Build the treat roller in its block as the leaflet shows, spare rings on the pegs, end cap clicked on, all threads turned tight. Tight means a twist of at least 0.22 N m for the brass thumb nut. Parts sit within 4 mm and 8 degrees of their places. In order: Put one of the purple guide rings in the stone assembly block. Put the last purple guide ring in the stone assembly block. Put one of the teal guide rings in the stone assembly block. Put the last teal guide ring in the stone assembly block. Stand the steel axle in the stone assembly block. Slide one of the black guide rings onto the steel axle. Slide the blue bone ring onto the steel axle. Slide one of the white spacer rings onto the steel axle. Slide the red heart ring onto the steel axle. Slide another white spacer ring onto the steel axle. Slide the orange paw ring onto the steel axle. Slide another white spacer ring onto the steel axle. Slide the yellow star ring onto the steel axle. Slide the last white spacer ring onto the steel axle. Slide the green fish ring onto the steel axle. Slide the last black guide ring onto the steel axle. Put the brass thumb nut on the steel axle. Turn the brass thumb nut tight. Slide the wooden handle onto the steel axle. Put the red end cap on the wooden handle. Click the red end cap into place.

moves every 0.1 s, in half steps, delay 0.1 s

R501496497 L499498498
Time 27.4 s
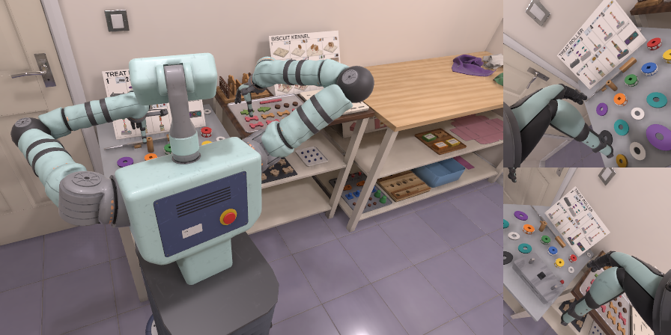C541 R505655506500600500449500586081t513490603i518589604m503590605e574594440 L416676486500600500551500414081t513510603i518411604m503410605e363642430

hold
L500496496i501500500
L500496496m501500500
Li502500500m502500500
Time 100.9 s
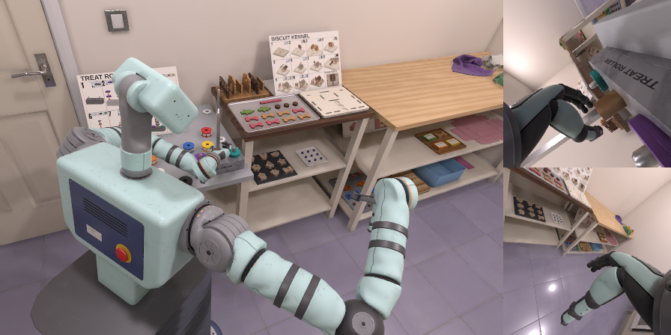C541 R599671398500600500553500585081t513490603i518589604m503590605e560652315 L482709516468519593406505466035t512484604i520437605m505437605e406682488

L508484468
L509480463
L509480466
L507484471
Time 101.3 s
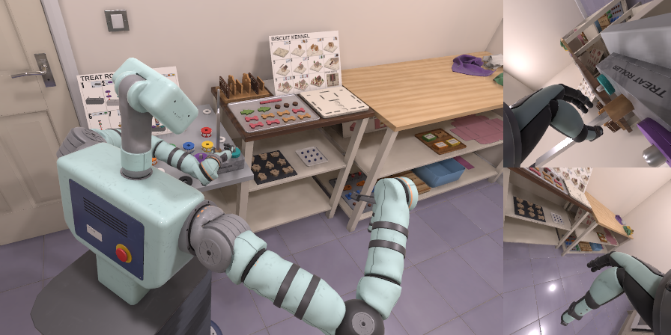C541 R599671398500600500553500585081t513490603i518589604m503590605e560652315 L484706510468519593406505466035t512484604i520437605m505437605e409684487

L502488483
L499494494
hold
hold
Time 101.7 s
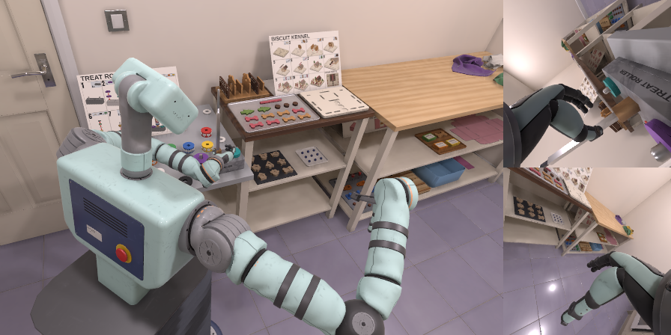C541 R599671398500600500553500585081t513490603i518589604m503590605e560652315 L486704506468519593406505466035t512484604i520437605m505437605e411686485

hold
Lt500503501i499496501m500503498
Lt500511501i497488501m499515490
Lt500519500i495482500m499525473
Lt500522499i494481498m500522465
Lt501517498i495485497m501513471
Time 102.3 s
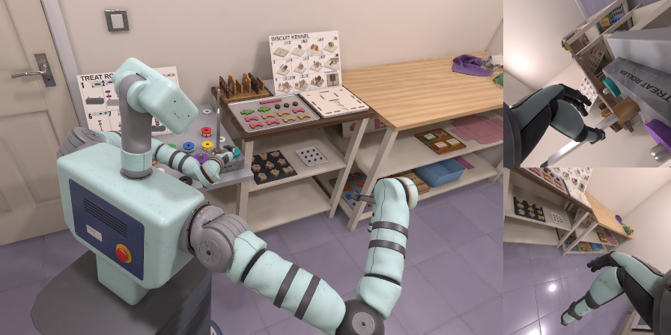C541 R599671398500600500553500585081t513490603i518589604m503590605e560652315 L486704506468519593406505466042t512493605i518426607m504451595e411686485

hold
Lm500502494
Lm500500495
Lt500501500
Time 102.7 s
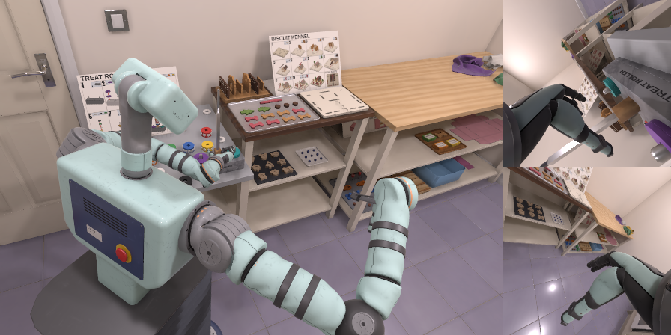C541 R599671398500600500553500585081t513490603i518589604m503590605e560652315 L486704506468519593406505466059t513510603i513412604m505464566e411686485

Lt500498501i500502501
L494496497496498497500t500491500i500510498
L486496496491496491500t500489497
L480494493487492484500t500493498
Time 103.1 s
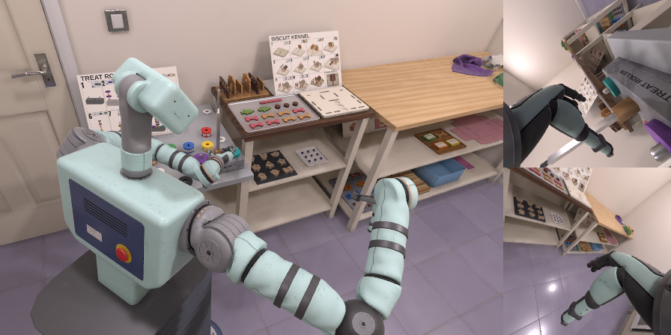C541 R599671398500600500553500585081t513490603i518589604m503590605e560652315 L485704506467520592406505465056t513508604i513414605m505464563e410686485

L472494490482490480500t500496498i500501500e483520489
L468494488480488477500t500492501i500508500m500500499e477522487
L468494488478488473500t499499499i500501499m500499500e477528483
L468494488477488474500t498501498m500499500e476530481
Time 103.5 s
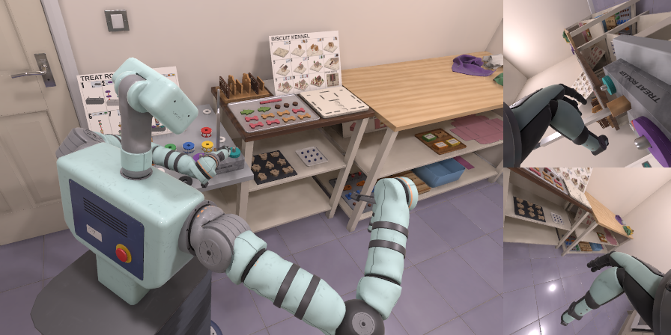C541 R599671398500600500553500585081t513490603i518589604m503590605e560652315 L480704504465536586410514458043t513498602i513422603m505464562e406691483

L466494489478488476500t497503498m500500501e476528481
L466494489479486475500t500502498e477528478
L466494489479486475500t501501499
L465494487478488476500t501500500
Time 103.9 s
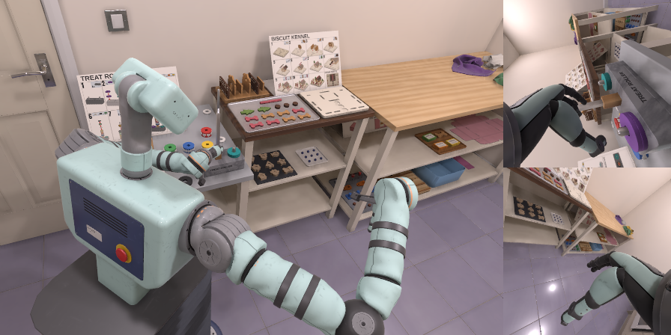C541 R599671398500600500553500585081t513490603i518589604m503590605e560652315 L474704501467557575419523446043t511499601i513423601m505463563e400697478

L465494487477488474500t501500500m500500499
L466494489479488475500
L467494490479488475500e478522476
L466494489478486476500e478522473
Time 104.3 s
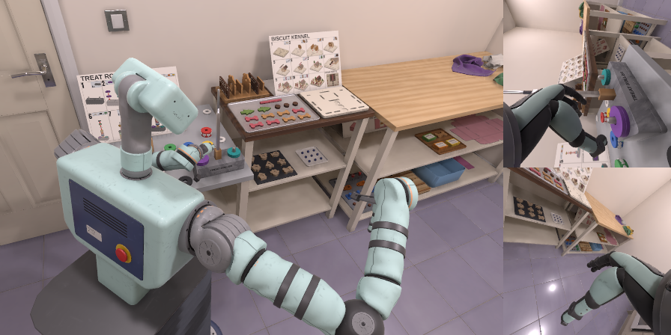C541 R599671398500600500553500585081t513490603i518589604m503590605e560652315 L467704497474575561429528435044t513499600i513422601m505463562e394704472

L465496490478486476500
L466496489479488475500
L466496489479488475500
L467498490477488474500
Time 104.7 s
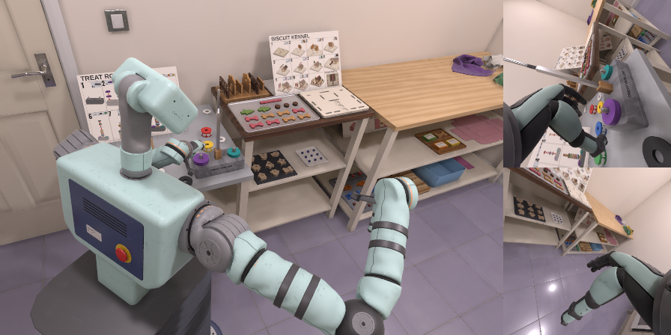C541 R599671398500600500553500585081t513490603i518589604m503590605e560652315 L460704494485588545442529424043t513499600i513422601m505463562e389709465

L470502491477488474500
L474506494478488476500e477514474
L477510495478486476500e473510476
L479514495478486476500
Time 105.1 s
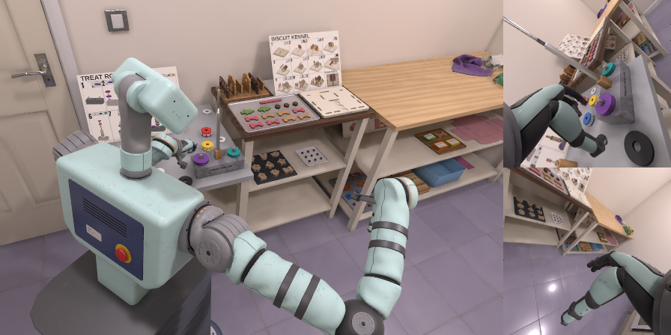C541 R599671398500600500553500585081t513490603i518589604m503590605e560652315 L455705492500596528454525415043t513499600i513422601m505463562e384713457

L482518496478488476500
L486522499479488475500
L489526501478488473500
L492530502477488474500
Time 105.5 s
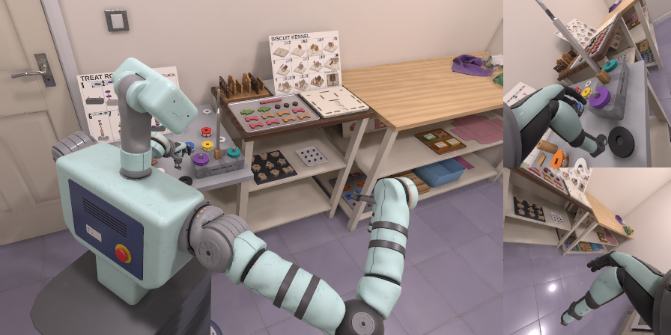C541 R599671398500600500553500585081t513490603i518589604m503590605e560652315 L452709491517598513467518407043t513499600i513422601m505463562e377715451

L494532501478488476500
L494540501478488476500
L494552501479488475500
L496556500485490481500
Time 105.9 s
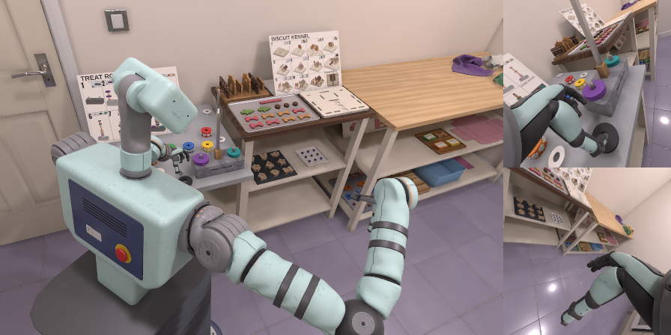C541 R599671398500600500553500585081t513490603i518589604m503590605e560652315 L451717491536593498479507403043t513499600i513422601m505463562e371716443

L496552500492496490500
L497536499e485498490
L497514499499500498500
hold
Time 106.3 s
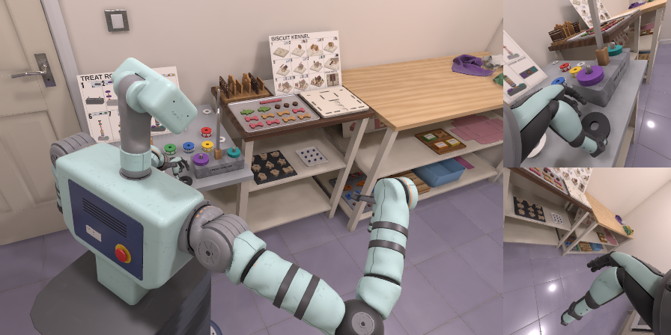C541 R599671398500600500553500585081t513490603i518589604m503590605e560652315 L451728491544589493483501401043t513499600i513422601m505463562e366716437

hold
L497498499
L496512500
L494526501500498500500
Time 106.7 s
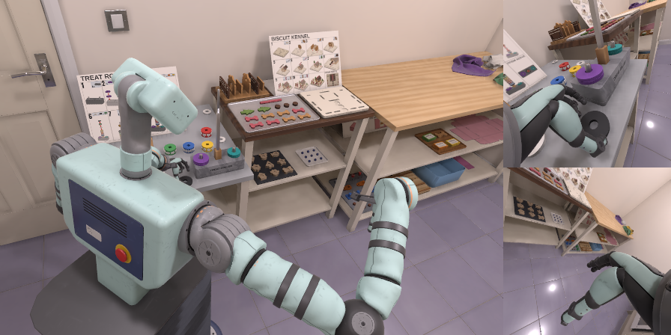C541 R599671398500600500553500585081t513490603i518589604m503590605e560652315 L451729491545589493483501401043t513499600i513422601m505463562e366716437

L496530500
L497526499
L497514499
hold
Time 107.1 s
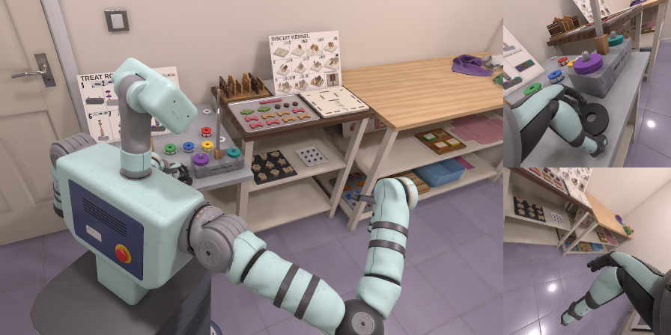C541 R599671398500600500553500585081t513490603i518589604m503590605e560652315 L451735491545589493484501401044t513499600i513422601m505463562e365716434

hold
Lt498501500
hold
Li499500499
L498502501
Lt497501501
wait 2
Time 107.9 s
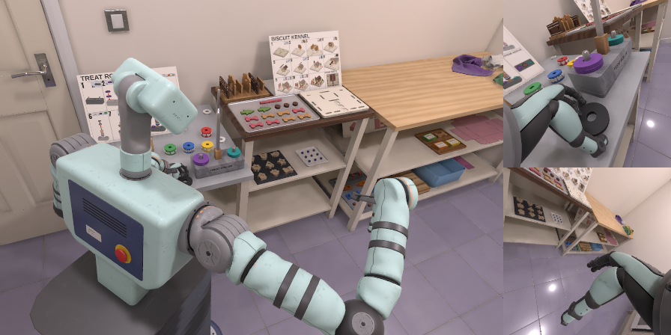C541 R599671398500600500553500585081t513490603i518589604m503590605e560652315 L451735491545589493484500401044t514499600i512422600m505463562e365716434

L500504500t498495495i500505494
L502506499t498495494
L502506499i500505494
L500504500t499496496i501503497
Lt500493502i501508501m500500499
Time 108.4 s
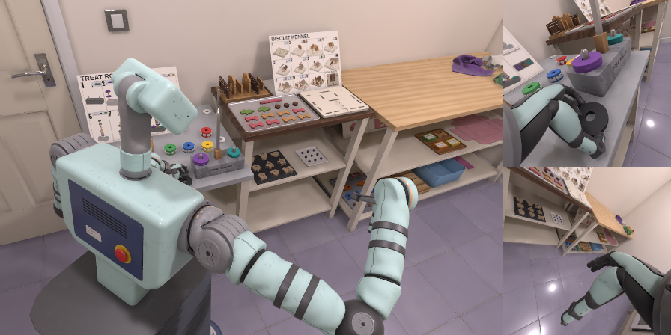C541 R599671398500600500553500585081t513490603i518589604m503590605e561652315 L451736491545589493484500401038t514495595i512427595m505463562e365716434

Lt500485502i502516500m500500497
L500496500t500478500i502522497
L500496500m500500497
L500498500t500481497i502516495m500500497
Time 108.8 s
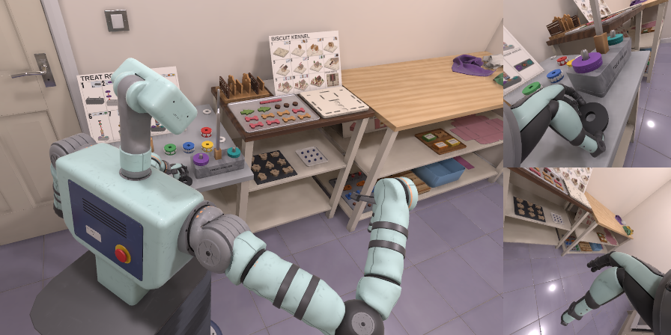C541 R599670398500600500553500585081t513490603i518589604m503590605e560652315 L451736491545589493484501401034t514494597i513430595m505463560e365716434

L498496501t499484497
L497484499t499483497m500500497
L497468499i502517495
L495448503502502499500t499481497m500500498
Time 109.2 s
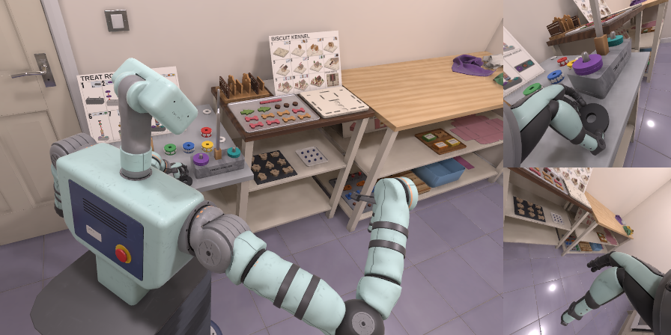C541 R599671398500600500553500585081t513490603i518589604m503590605e561652315 L451734491545589493484500401033t515492596i513431595m505463557e365716435

L491434509500506500500i502518494m500500498
L481428524500512500500t500480496e486476558
L470426537500516500500e469460569
L464420547499520498500t501479496m500499498
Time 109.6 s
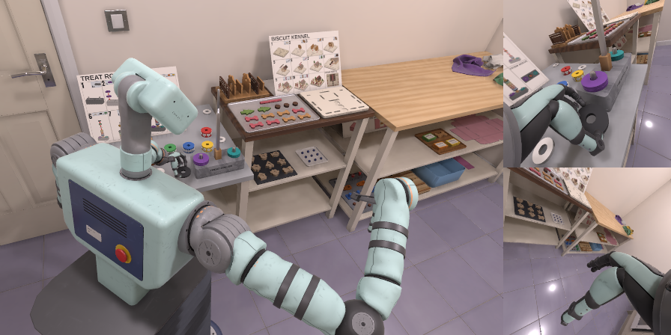C541 R599671398500600500553500585081t513490603i518589604m503590605e560652315 L449721494544589491479501402033t513492597i513431595m505463554e365714442

L460414552499524498500
L460410552500526500500
L460410552500524500500e471430564
L460410552500524500500e480434554
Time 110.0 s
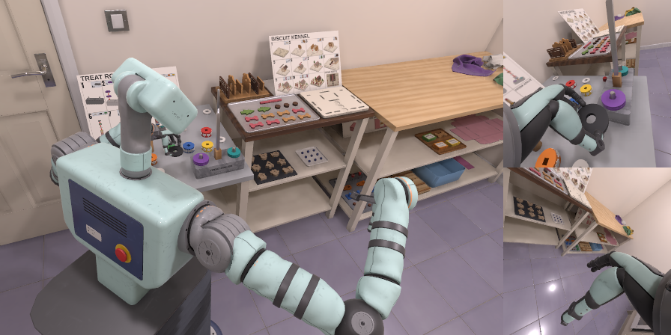C541 R599670398500600500553500585081t513490603i518589604m503590605e560652315 L441703504542589484463501407033t513492597i513431595m505462553e356700458

L462410551500526500500e487432551
L464410551499526498500e494432551
L471408550499526498500e504430553
L492404548500528500500e521428559
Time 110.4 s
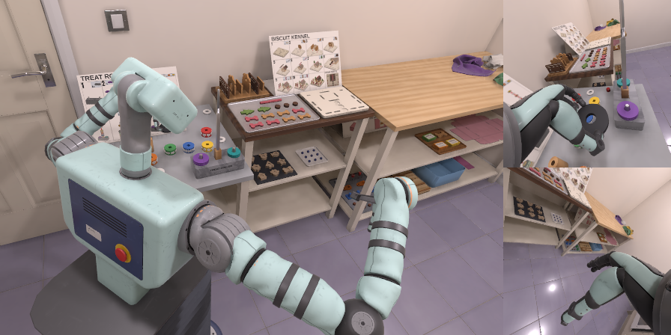C541 R599670398500600500553500585081t513490603i518589604m503590605e560652315 L432684516538589476446501416033t513492597i513431595m505462552e352684470

L516402541502532499500e541426566
L546412530500532500500e562434567
L571424518500530500500
L586434507502526499500
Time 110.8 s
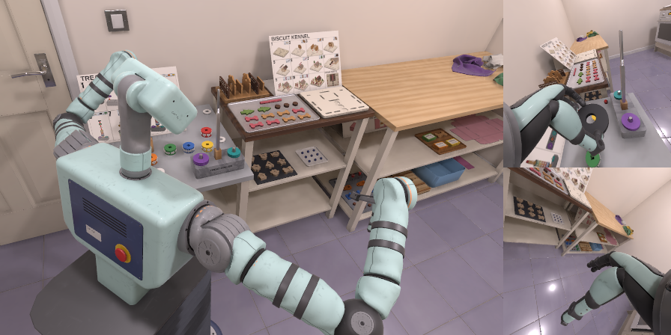C541 R599670398500600500553500585081t513490603i518589604m503590605e560652315 L435664525531589467427500431033t513492597i513431595m505462552e360668484

L594446501502524499500
L599450498501524497500
L600450495501524497500
L598452496502524499500e616460521
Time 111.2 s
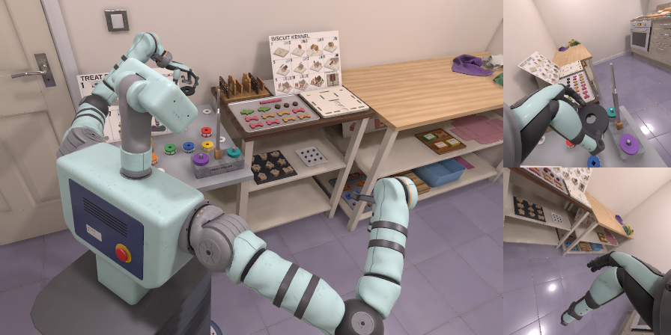C541 R599670398500600500553500585081t513490603i518589604m503590605e560652315 L455651527524589462415501447033t513492597i513431595m505462552e380658495

L594456496500522500500
L575464495500516500500
L553474496502512499500
L528486496t502479496
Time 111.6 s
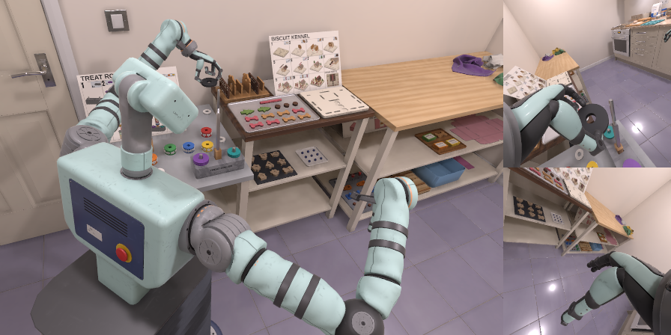C541 R599671398500600500553500585081t513490603i518589604m503590605e560652315 L474642527517589458408500462033t513492597i513431595m505462552e402647498

hold
hold
hold
hold
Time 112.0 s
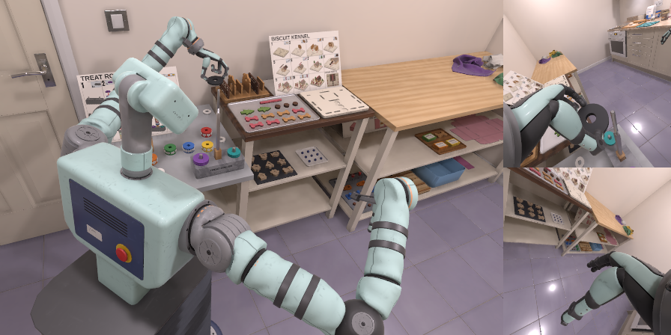C541 R599671398500600500553500585081t513490603i518589604m503590605e560652315 L478640527517589458407501464033t514492597i513431595m505462552e406645498

hold
hold
L496498497
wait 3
L503498485498500501500
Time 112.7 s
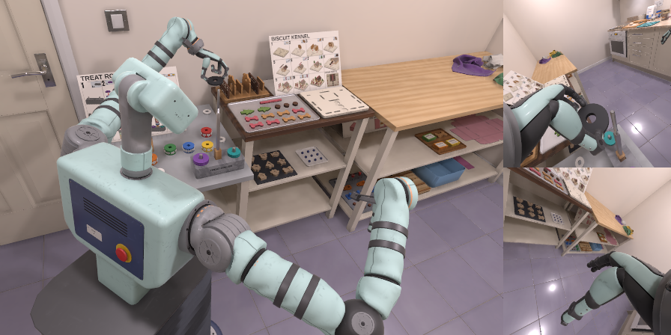C541 R599671398500600500553500585081t513490603i518589604m503590605e560652315 L478640526517589458407501464033t514492597i513431595m505462552e406646498

L509498470496500502500
L512498464497502504500
L512500464496502505500
L507498471
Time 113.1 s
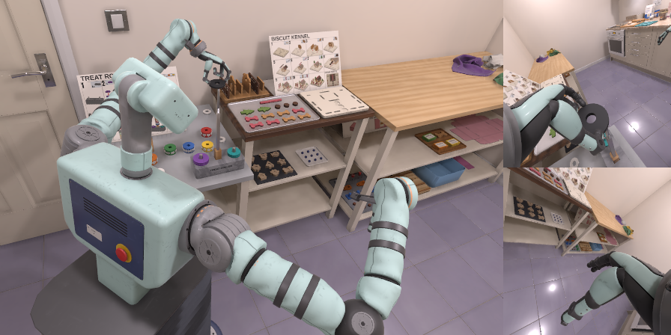C541 R599671398500600500553500585081t513490603i518589604m503590605e560652315 L481641520514589456406498465033t514492597i513431595m505462552e406646498

L504500482498500501500
L500506491
L498514496
L497524499
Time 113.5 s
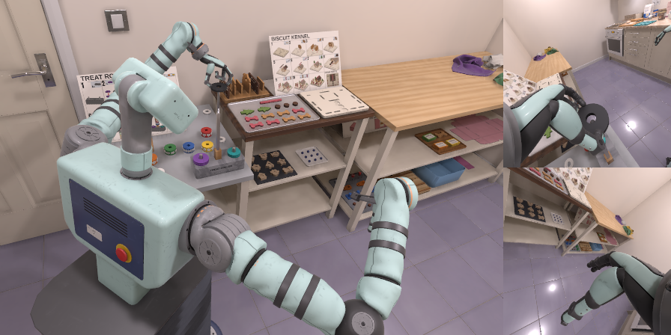C541 R599671398500600500553500585081t513490603i518589604m503590605e560652315 L482642517514588455406497465033t514492597i513431595m505462552e406647498

L497532499
L497544499
L496558500e497548495
L495564498
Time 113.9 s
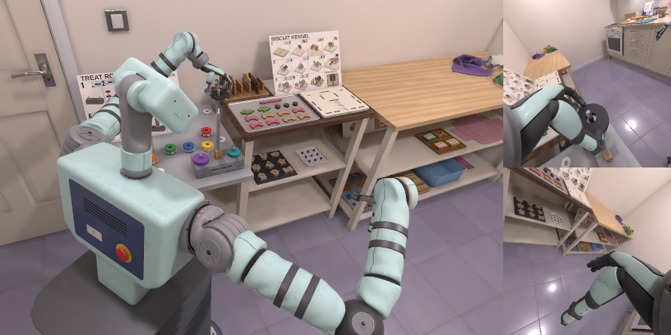C541 R599671398500600500553500585081t513490603i518589604m503590605e560652315 L482651517514588455406497465033t514492597i513431595m505462552e404653497

L496566497
L497554499
L497540499
L497530499
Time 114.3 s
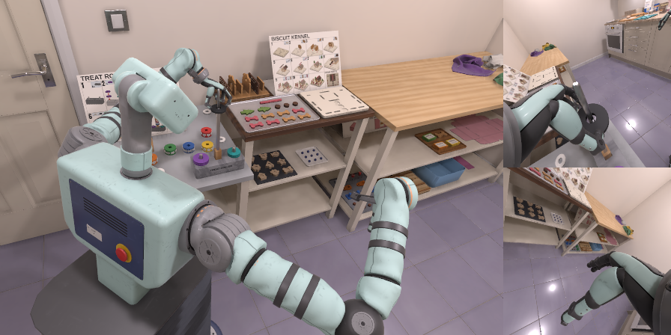C541 R599671398500600500553500585081t513490603i518589604m503590605e560652315 L482665517514588455406497465033t514492597i513431595m505462552e402664496

L496528497
L497534499
L497546499
L497558499e501542486
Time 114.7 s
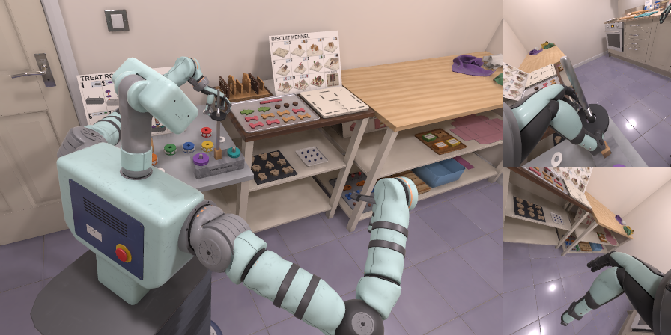C541 R599671398500600500553500585081t513490603i518589604m503590605e560652315 L482673517514588455406497465033t514492597i513431595m505462552e401669494

L497568499e501548481
L497574499e500548479
L497574499
L496574497
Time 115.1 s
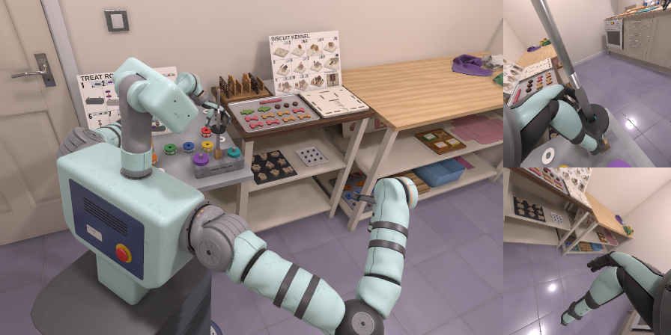C541 R599671398500600500553500585081t513490603i518589604m503590605e560652315 L482689517514588455406497465033t514492597i513431595m505462552e400678491

L496572497
L499568498
L499560498
L497544499
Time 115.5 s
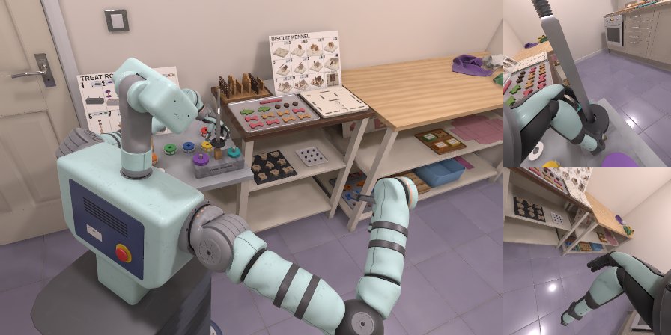C541 R599671398500600500553500585081t513490603i518589604m503590605e560652315 L482705517514588455406497465033t515492597i512431595m505462552e400687486

L497528499
L497514499
hold
L497498499
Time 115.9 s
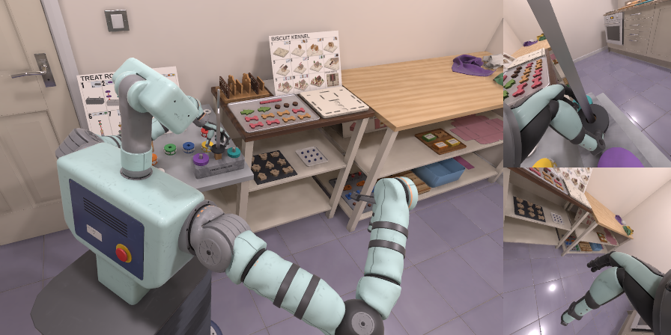C541 R599671398500600500553500585081t513490603i518589604m503590605e560652315 L482711517514588455406497465033t515492597i512431595m505462552e400690484

hold
Lt500481496i502515497
Lt500483499i501512501m500500501
Lt500492505i500500508m500501503
Lt497505508i499485509m500502506
Lt498517506i500481506m500501507
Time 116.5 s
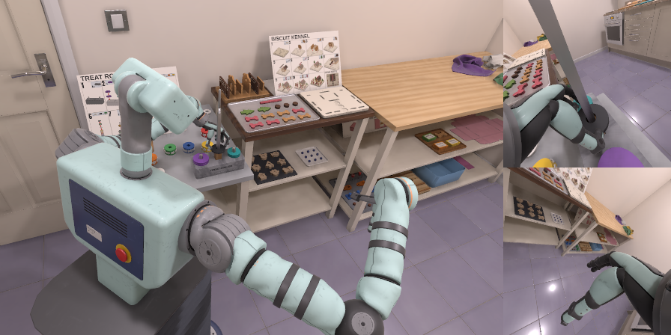C541 R599670398500600500553500585081t513490603i518589604m503590605e560652315 L482710517514588455406497465032t515491598i512430598m505462553e400690484

Lt498519503m500501506
Lt498514499i501493499m500499505
Lt500506499
Lt500503499
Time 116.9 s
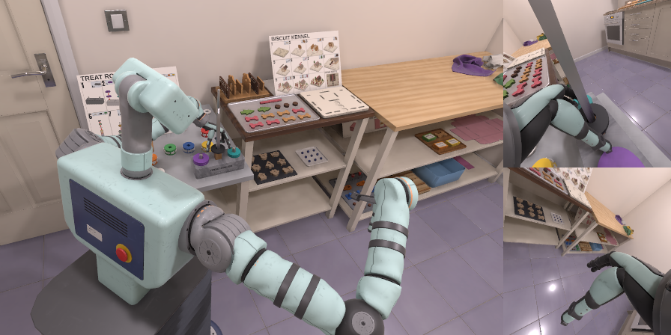C541 R599671398500600500553500585081t513490603i518589604m503590605e560652315 L482711517513588455406496465057t513507604i512411604m505464561e400690484

hold
L496494502t500496501i500509502
L491488516t500493501i500511502
L486482533t500492501
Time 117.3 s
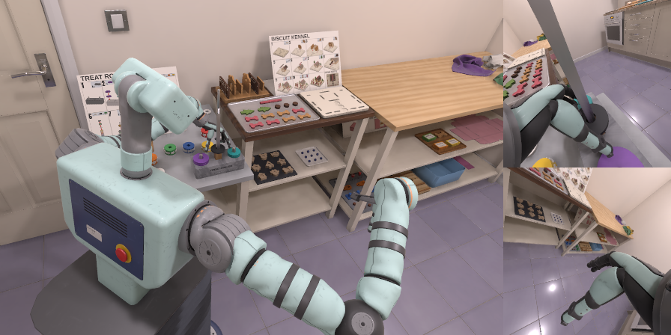C541 R599671398500600500553500585081t513490603i518589604m503590605e560652315 L482710517514588455406497465059t513509604i512412604m505463563e400690484

L479484548500498500500t500494500
L468488554500494500500t500496500
L453498551502484499500t500492501i500509501m500500499
L438508545504474500500t500499500i500501500m500501500e460512494
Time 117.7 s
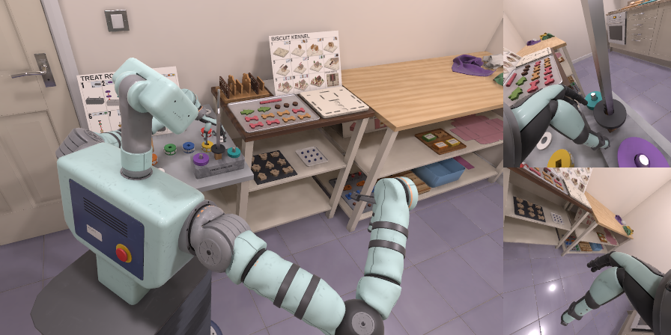C541 R599671398500600500553500585081t513490603i518589604m503590605e560652315 L478708527514588455407496463046t513501605i513422605m505463563e401685487

L425514539504468500500t500492500i500507500m500500499e447522486
L423516535506466499500t500502499i500496499m500501500
L423518535506464499500
L425522534504466500500
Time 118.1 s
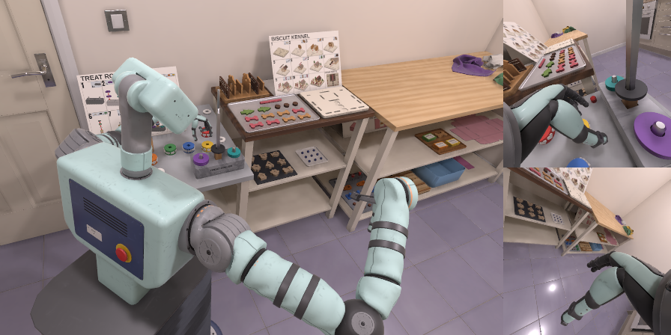C541 R599670398500600500553500585081t513490603i518589604m503590605e560652315 L463711536524589462418498443037t513495605i513427606m505463562e389689484

L430532531504468500500
L439542526504472500500t500501500m500499500
L463546516503482501500
L485542506
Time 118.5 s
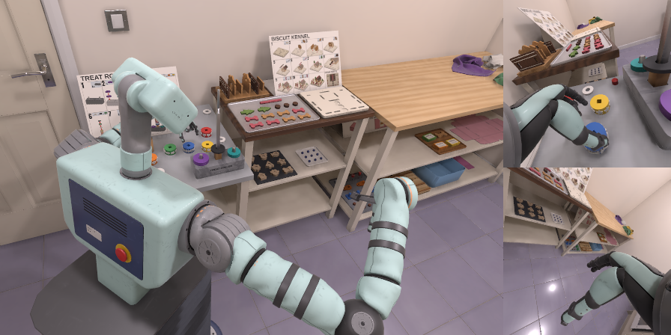C541 R599670398500600500553500585081t513490603i518589604m503590605e560652315 L448718543533590472434501425043t513499604i512423605m505464562e378693479

L496522500500498500500
hold
L499498498
hold
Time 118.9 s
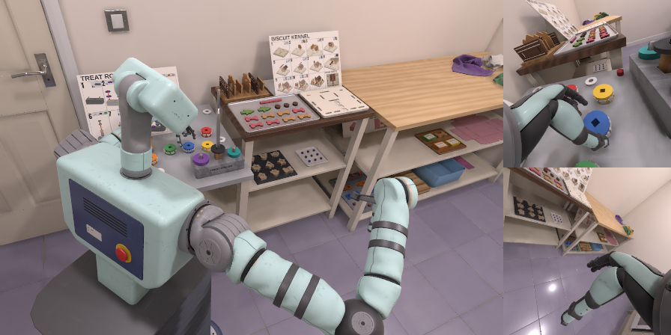C541 R599670398500600500553500585081t513490603i518589604m503590605e560652315 L446724544533590473437501423044t513499604i512423605m505463562e378695477

L499500498
L499516498
L500530500
L500532500
L499526498
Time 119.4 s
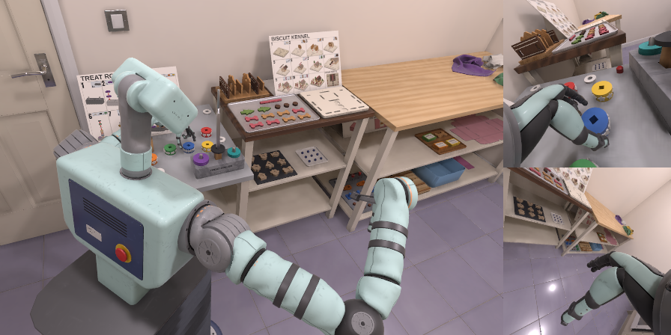C541 R599671398500600500553500585081t513490603i518589604m503590605e560652315 L447728544533590473436501423044t513499604i512423605m505463562e379697476

L497514499
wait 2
L499498498
hold
Lt500496500i500504500
Lt500494500i500506500
